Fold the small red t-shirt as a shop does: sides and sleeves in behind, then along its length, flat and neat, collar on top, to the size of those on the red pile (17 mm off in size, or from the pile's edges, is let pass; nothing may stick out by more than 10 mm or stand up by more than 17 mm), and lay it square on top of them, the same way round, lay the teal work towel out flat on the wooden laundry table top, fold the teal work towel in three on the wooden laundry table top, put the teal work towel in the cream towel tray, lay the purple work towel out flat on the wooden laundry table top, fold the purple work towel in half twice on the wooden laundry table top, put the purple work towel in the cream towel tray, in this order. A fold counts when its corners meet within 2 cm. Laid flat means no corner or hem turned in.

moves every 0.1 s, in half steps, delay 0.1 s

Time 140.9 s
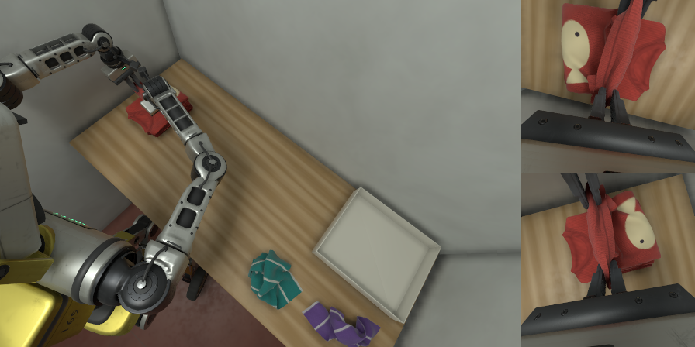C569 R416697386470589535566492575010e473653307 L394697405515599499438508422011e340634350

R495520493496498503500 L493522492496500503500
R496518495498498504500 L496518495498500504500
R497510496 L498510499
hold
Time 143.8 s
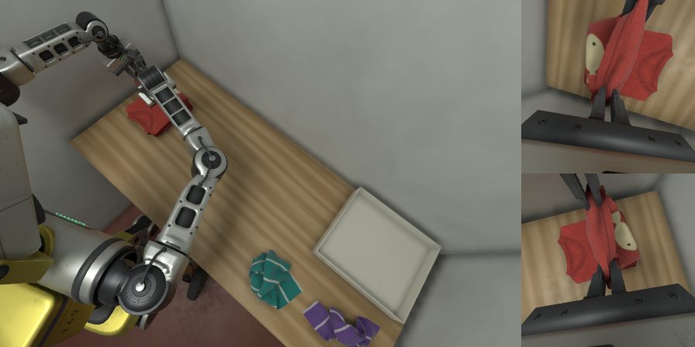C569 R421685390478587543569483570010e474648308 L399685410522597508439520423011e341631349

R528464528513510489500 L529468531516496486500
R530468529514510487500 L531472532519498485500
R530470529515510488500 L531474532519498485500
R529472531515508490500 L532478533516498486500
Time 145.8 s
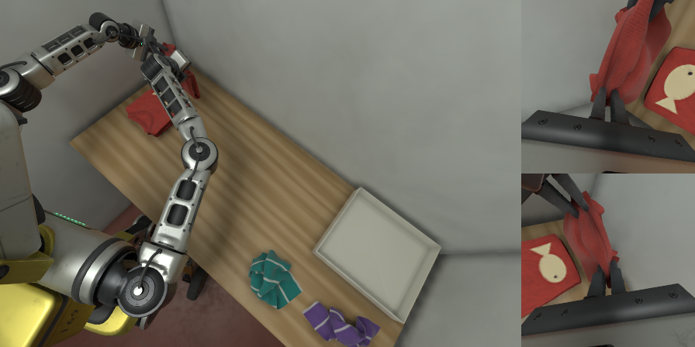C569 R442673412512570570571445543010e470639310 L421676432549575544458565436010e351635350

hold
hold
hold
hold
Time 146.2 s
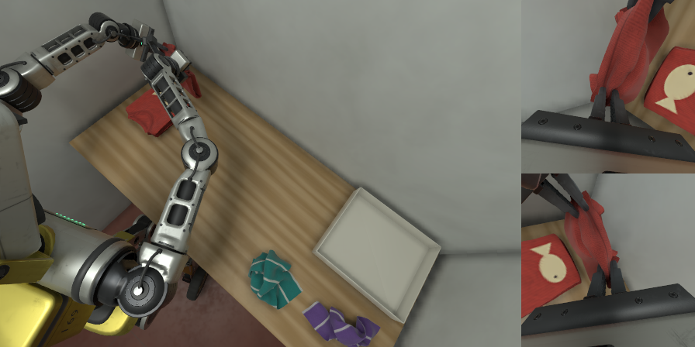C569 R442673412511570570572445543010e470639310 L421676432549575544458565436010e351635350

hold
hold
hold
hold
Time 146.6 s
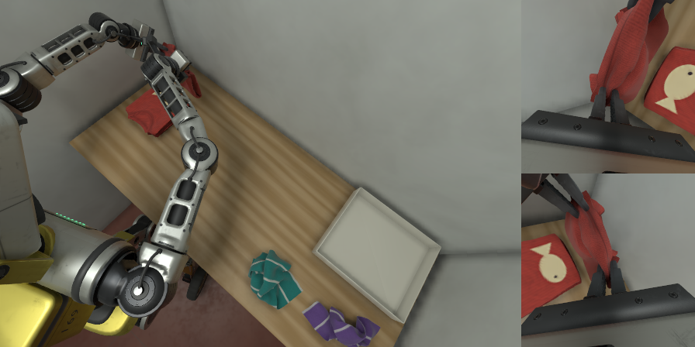C569 R442673412511570570572445543010e470639310 L421676432549575544458565436010e351635350

hold
hold
hold
hold
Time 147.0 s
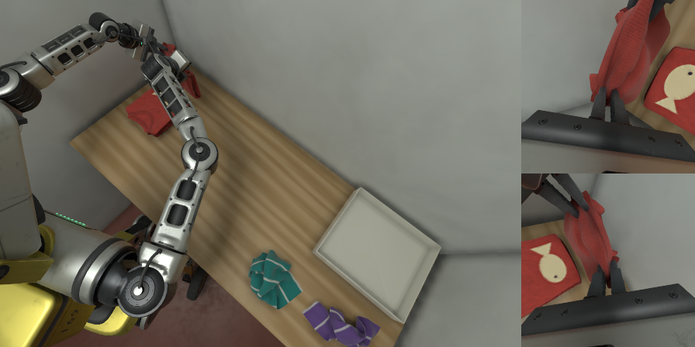C569 R442673412511570570572445543010e470639310 L421676432549575544458565436010e351635350

R495500493498498504500 L496500495499500502500
R490502485495496504500 L490502488495500504500
R487504482494496503500 L486502484492500507500
R486508484493498505500 L484506483492500507500
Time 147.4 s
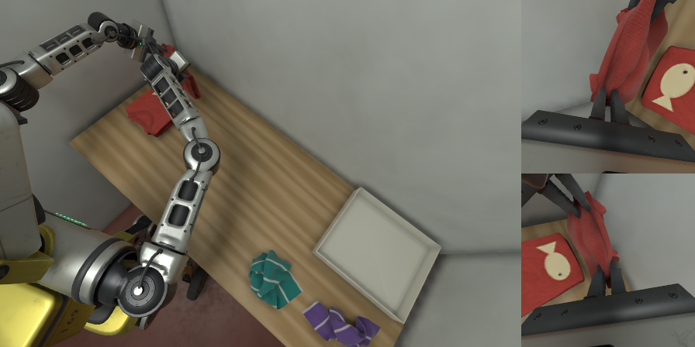C569 R440673410509572569572448546010e471639310 L420676431547577542457562435010e350634350

R489518487495498506500 L484512483492502507500
R490526488495496504500 L486518484492502507500
R488524485495496504500 L487524486493502505500
R485518481493496505500 L486526484493500505500
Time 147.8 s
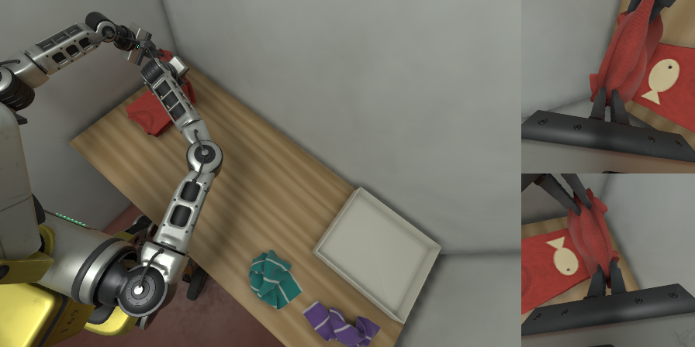C569 R438677407504575566572452550010e472641309 L417679427544582537453556432010e348633350

R479514475489494508500 L480520478491500509500
R475512471488492510500 L475512474490502511500
R472512467487492511500 L475508471488502510500
R471512469485490510500 L473510470485502510500
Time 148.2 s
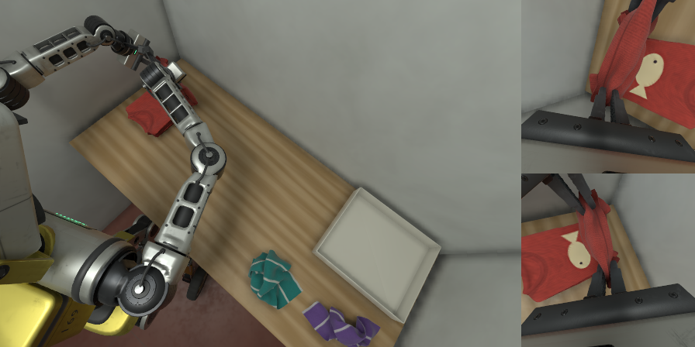C569 R433680401497580560573461556010e474643309 L412683422539587531449548429010e345634350

R473516470485490510500 L472514472484502514500e496488498
R472518472486490513500 L472516472484504514500
R474522473486492513500 L474518473484504514500
R475524474485492510500 L473524474484502514500
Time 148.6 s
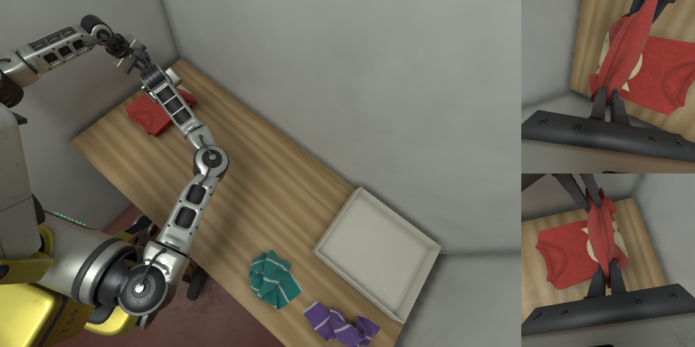C569 R427684395485585551571473565010e475645308 L406686416531593520444535425010e343632350

R476526476488492510500 L476526476485502512500
R477528479491494509500 L479526480488502510500
R480528483492494507500 L480526483491502509500
R480528483493494505500 L481528485492500507500
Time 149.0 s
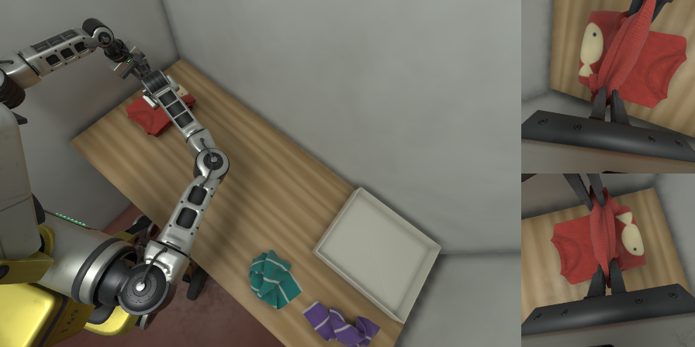C569 R422690390477587543569484570010e475649308 L401691411524597510440523423010e343633350

R483526484494496503500 L484528487493500505500
R487528486495496504500 L486526488495502506500
R489526490495496504500 L489524490495502506500
R492522494495498504500 L491522491495500504500
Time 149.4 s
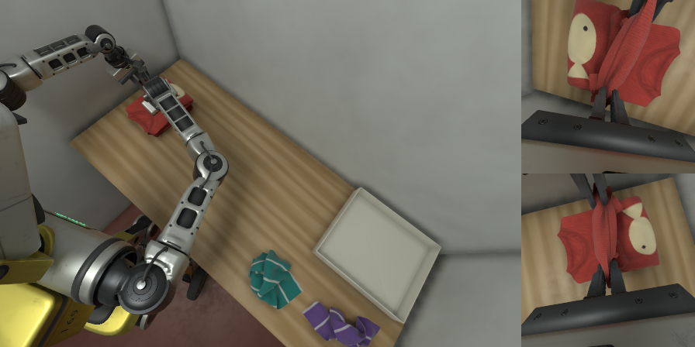C569 R418696387473588538567489573010e475652307 L398697408519598505438516423010e342635350

R492520494495498504500 L492518494496500503500
R494516495 L493516496496500503500
R497510496 L496510498
hold
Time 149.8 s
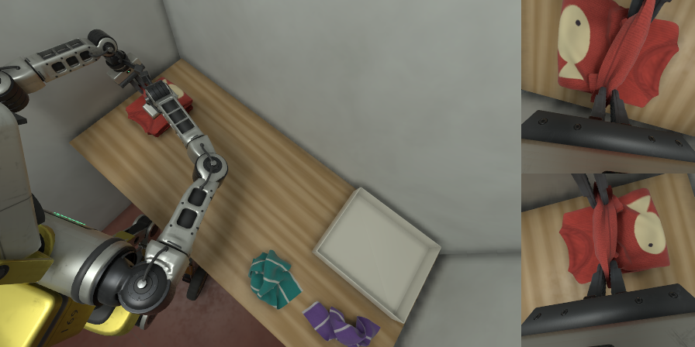C569 R417700386471589536567492574010e474655307 L396701407517598502438512422010e342637350

L500500500
hold
R500500500
R498502499 L498502499503500499500
R496504498502502496500 L496504498504500497500
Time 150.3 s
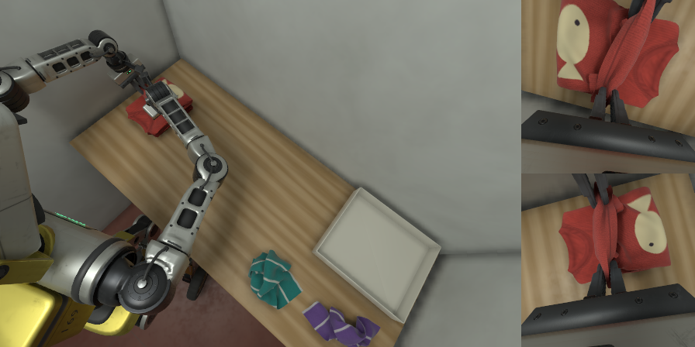C569 R417700386471589536567492574010e474655307 L396701407517598502438513422010e342637350

R495506497505504496500e499512497 L494504499504500497500
R492506498506504497500 L494506499505498496500
R493508496507504495500 L493508496505498494500
R493508496507504495500 L491510495507498495500
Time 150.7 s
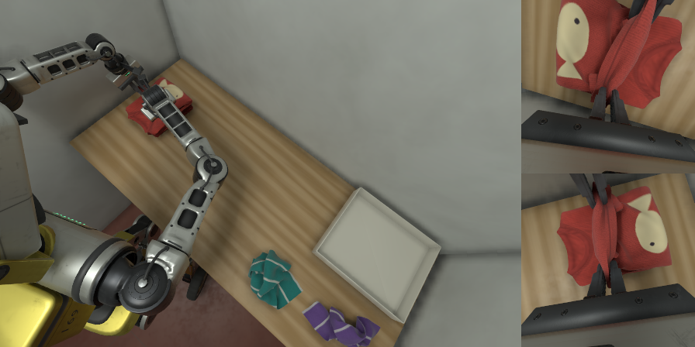C569 R416702385474588540568487572010e474657306 L395702406520598506439517423010e338637350

R493510496507504495500 L490510497507500495500
R493510496507504495500 L493508496506500497500
R493510496505504494500 L493508496505498496500
R495510497505504494500 L493508496505498496500
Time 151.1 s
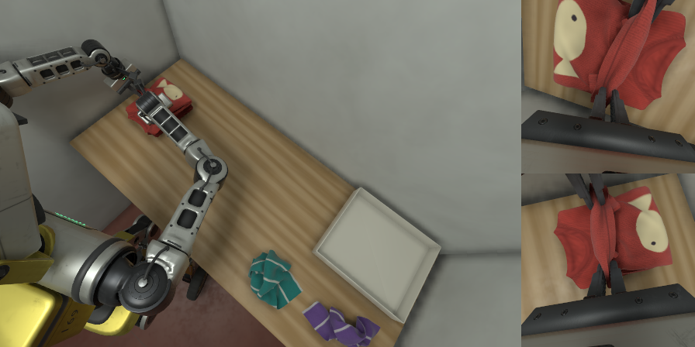C569 R414704384480587546570480569010e474658306 L394704405524597511440523423010e332638349

R495510497505504496500 L493508496505500496500
R495508497504504497500 L495508497504500497500
hold
hold
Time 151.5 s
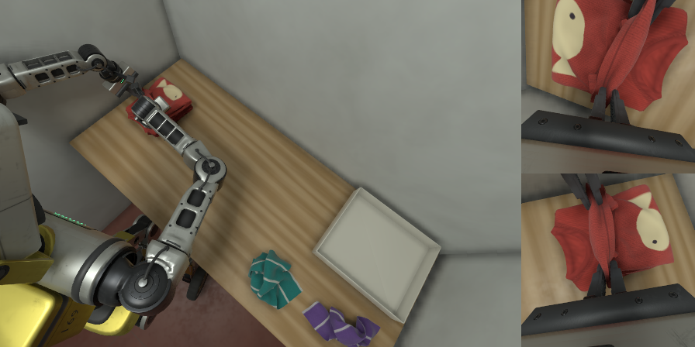C569 R413705384484586549571476566010e473658306 L393705405527595514441527424010e328638348

R500502500
hold
hold
hold
hold
R500502500
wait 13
R498502499500498500508 L497502501500500500508
R498502499499498502510 L498502499499500502510
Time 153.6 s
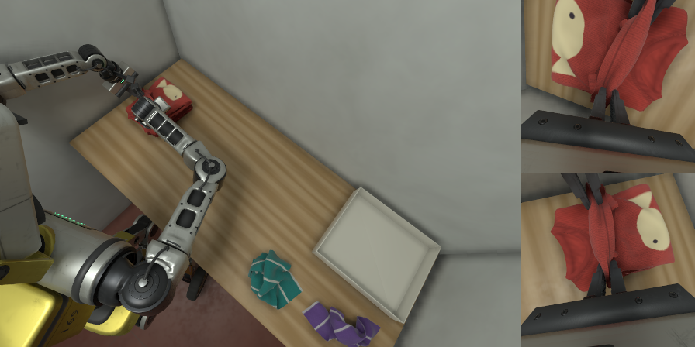C569 R413705384484586549571476566010e473658306 L392705405527595514441527424010e328638348

R497502496497498501505 L498502499498500504505
R499500497497500501500 L501500498496500503500
R496498498497498501500 L499498497497500501503
R496498498496498503511 L497500496496500503512
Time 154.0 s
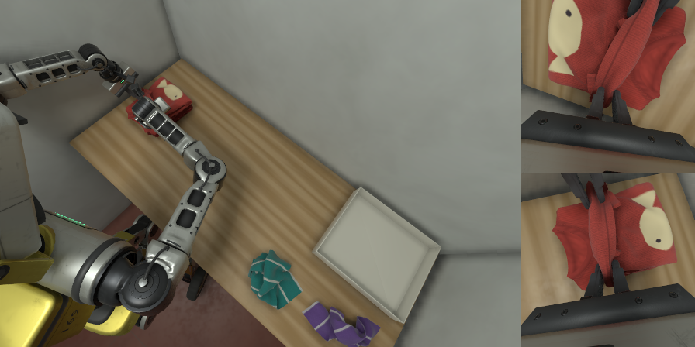C569 R413706383483586548570477567016e473659306 L392706404525596512441525423015e328638348

R496498495 L496500495
R497500494498498504511 L496500495496500503504
R497500494496498503500 L496500495496500503500
R496500495496498503500 L498498495496502503500
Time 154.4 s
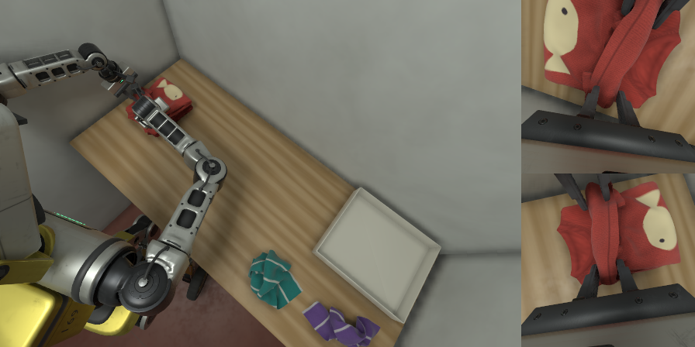C569 R412706382480587545570480569032e473659306 L391705403523597509440522423031e328638348

R495498497496498503500 L497498494495502504500
R497498496495496504500 L497496496495500504500
R499494497495496504500 L498494499495500504500
R499490497495496504500 L498490499495500504500
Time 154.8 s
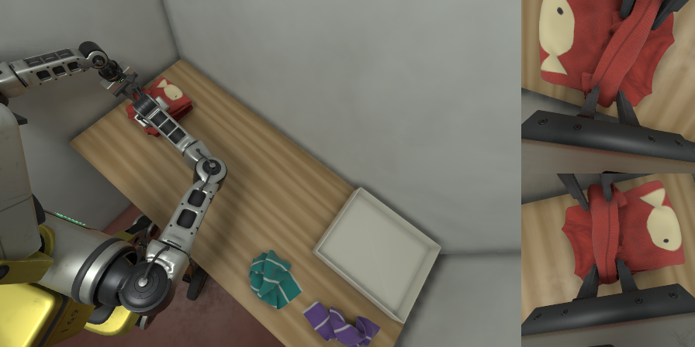C569 R411705381478588543569483571032e473659306 L390705402521598507439518423031e329638348

R498484499495498504500 L499486497495502504500
R498482499495498504500 L501482498495502504500
R500482500496498503500 L500482500495500504500
R502480501497498501500 L502480501496500503500
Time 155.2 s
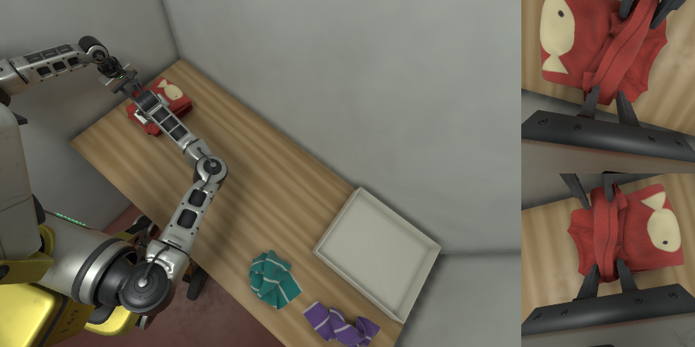C569 R411702381473588539568489573032e474658306 L390701402518598503438513423031e332636348

R505474503497498501500 L505476503497500501500
R512470504499498502497 L512472504
R515472506499500502509 L515472506499500502500
R514476507 L514474507499500502497
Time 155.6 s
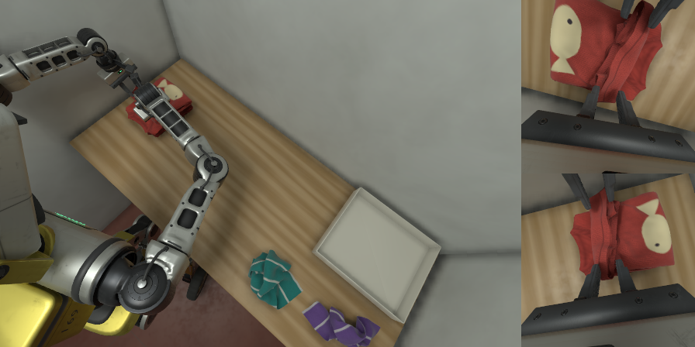C569 R413696382472589537567490574029e474655307 L392696403517599501438511422031e334634349

R517478511 L515478510
R517482511501500498494 L515482510501500498496
R519486515505502496500 L518484514505500496500
R522486518507504495495 L518486516507498495496
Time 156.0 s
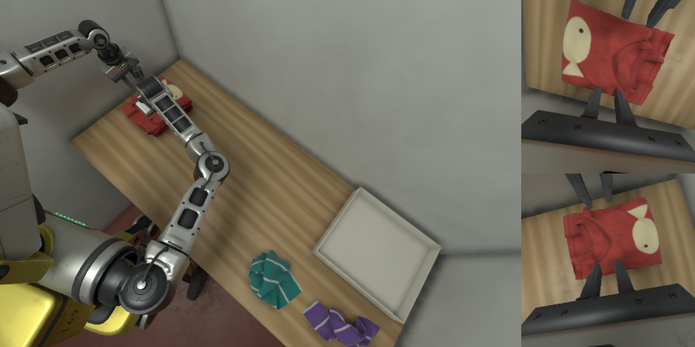C569 R416692384473589538567490573025e475652307 L395691405517599501438512422024e339633349

R523488521508506493500 L521490520511498492500
R521492520508506493500 L521492520511498492500
R513496514505504494500 L513496514
hold
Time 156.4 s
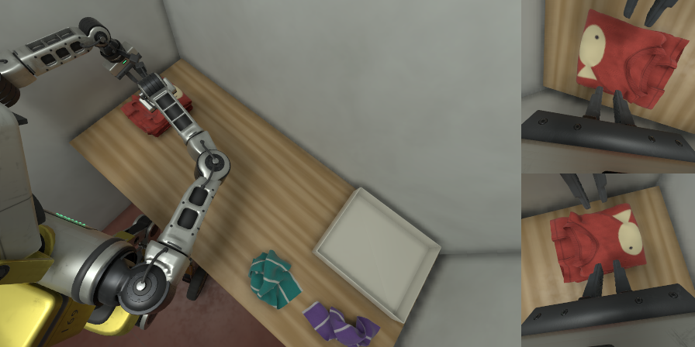C569 R421689388479587544569482570020e476650307 L399689409522597508440520423020e340632350

L500500500501500498500
hold
L500500500
R498502499501500503503 L500502500499500502503
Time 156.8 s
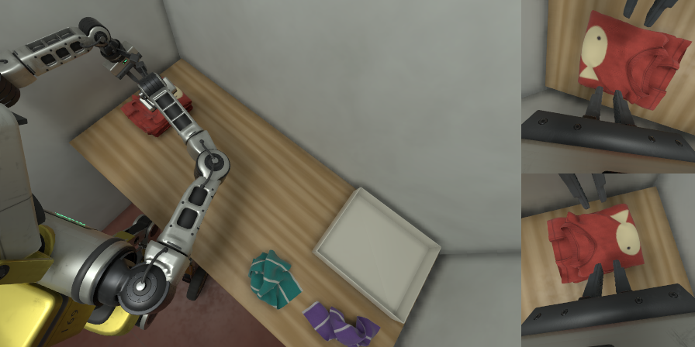C569 R421689388479587544569481570020e476650307 L400689409523597509440521423020e340632350

R492506494498498504500 L493506496498500504500
R488512489496498503504 L485510490499502506508
R480518483495496504500 L477516488497502510500
R476522476495496509505 L473518486496500512506e492492498
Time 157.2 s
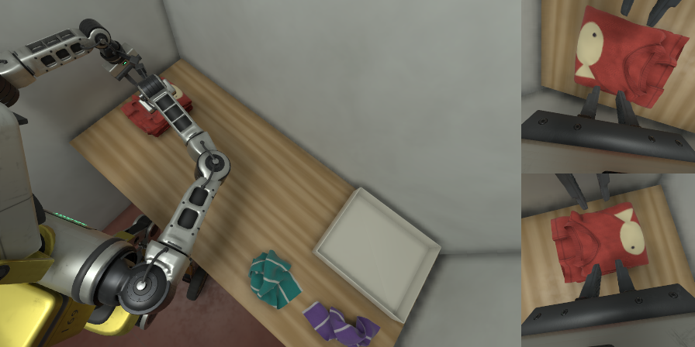C569 R419691387477588543569484571026e476651307 L398691408519598508439518423030e340632349

R477524474495496509500 L473520483497500514500
R474526473494494508504 L471520482497502514506
R473526474494494508500 L469520481496500512500
R475522478494494508503 L471520482496500512503
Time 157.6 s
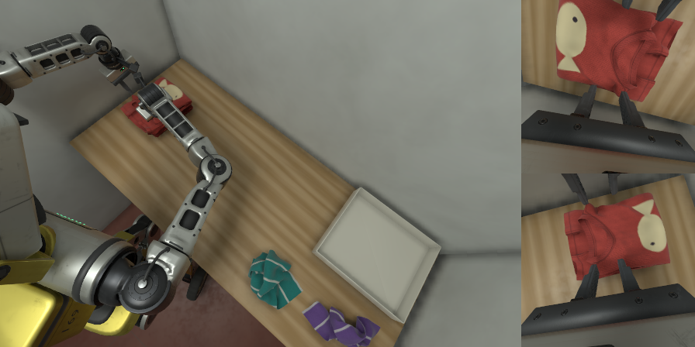C569 R414696382471588539567490573035e477655306 L392694405511599505437511423042e338631349

R481520481495496506500 L478516486496500512500
R484514483495496504500 L482512491497500510500
R491508491498498504500 L489508494
R497502496499500502500
